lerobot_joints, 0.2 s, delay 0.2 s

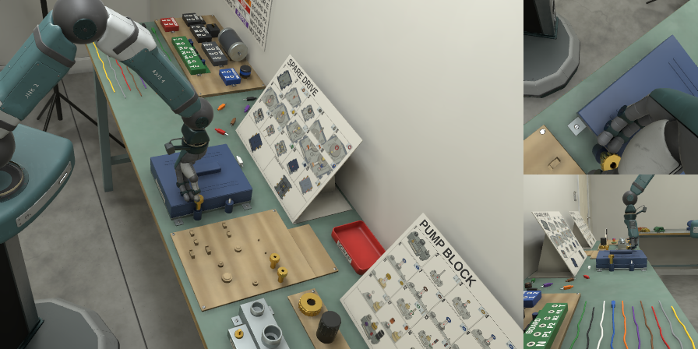R joints -40 33 111 37 -100, 419 258 83, 45 -39 -80, -62 51 -60, 29, tips 15 25 124, 24 68 125, 8 70 125. Torso joints 677. Base. Camera 782 -707 1109, -15 73 -67, 94 30 12
{"j1.pos": -40.3, "j2.pos": 32.6, "j3.pos": 111.0, "j4.pos": 37.2, "j5.pos": -99.6, "grip.pos": 30, "thumb_x.pos": 15.1, "thumb_y.pos": 25.1, "thumb_z.pos": 124.4, "index_x.pos": 24.2, "index_y.pos": 67.7, "index_z.pos": 125.3, "middle_x.pos": 7.6, "middle_y.pos": 69.7, "middle_z.pos": 125.2, "t1.pos": 676.8, "forward.pos": 0.0, "left.pos": 0.0, "turn_left.pos": 0.0}

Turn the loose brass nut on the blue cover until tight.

{"j1.pos": -38.2, "j2.pos": 36.9, "j3.pos": 103.2, "j4.pos": 40.3, "j5.pos": -48.4, "grip.pos": 29, "thumb_x.pos": 15.2, "thumb_y.pos": 25.0, "thumb_z.pos": 124.4, "index_x.pos": 24.2, "index_y.pos": 67.9, "index_z.pos": 125.3, "middle_x.pos": 5.7, "middle_y.pos": 69.2, "middle_z.pos": 125.8, "t1.pos": 676.7, "forward.pos": 0.0, "left.pos": 0.0, "turn_left.pos": 0.0}
